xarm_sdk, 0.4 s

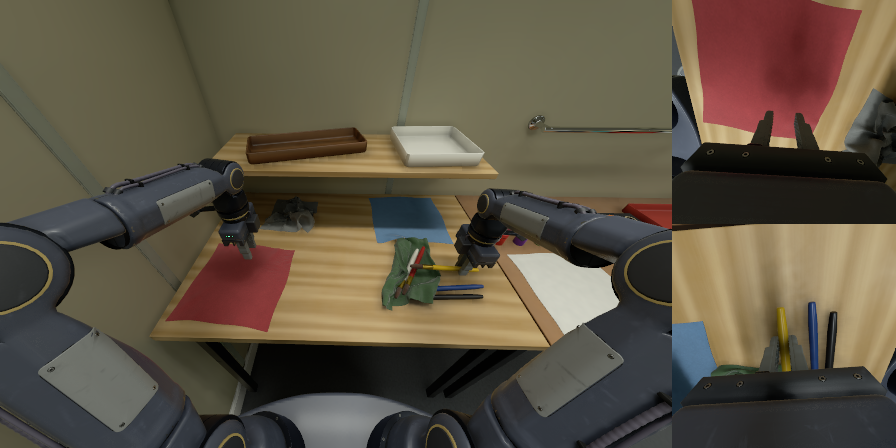R 440 -356 32, 0 0 -100, -100 0 0, 14. L 459 233 91, 0 0 -100, 100 0 0, 30. Base. Head 0 42. Camera 56 0 549, 74 0 -67, 0 -100 0
right.set_servo_cartesian([440.2, -355.5, 32.4, 179.8, 0.2, -90.2])
right.set_gripper_position(106)
left.set_servo_cartesian([458.7, 233.5, 91.2, -180.0, 0.1, 90.1])
left.set_gripper_position(232)
base.move(0.0, 0.0, 0.0)
head.move(-0.1, 42.1)

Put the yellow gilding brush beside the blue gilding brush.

right.set_servo_cartesian([441.4, -406.5, 32.9, 180.1, -0.9, -90.2])
right.set_gripper_position(77)
left.set_servo_cartesian([458.7, 233.4, 91.3, -179.9, 0.1, 90.1])
base.move(0.2, 0.2, 0.0)
head.move(-0.1, 42.2)
